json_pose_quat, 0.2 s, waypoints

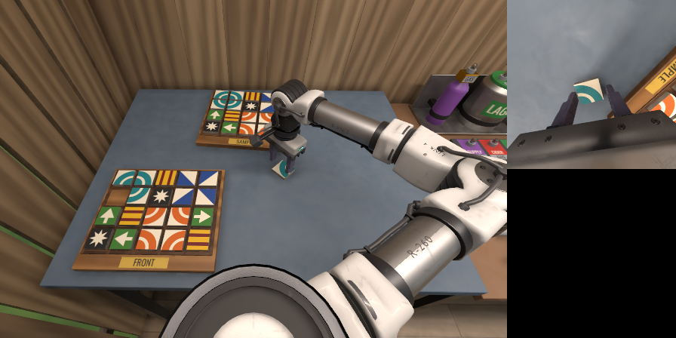R 702 -79 42, 1 -1 -100, 74 67 0, 52. Base. Head 0 52. Camera 245 0 595, 62 0 -79, 0 -100 0
{"arm": {"position": [0.702, -0.079, 0.042], "rotation": [0.006, 0.407, 0.913, 0.000], "gripper": 0.052}, "base": [0.000, 0.000, 0.000], "head": [0.001, 0.907]}

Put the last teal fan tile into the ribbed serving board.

{"arm": {"position": [0.703, -0.090, 0.032], "rotation": [0.006, 0.383, 0.924, 0.000]}}
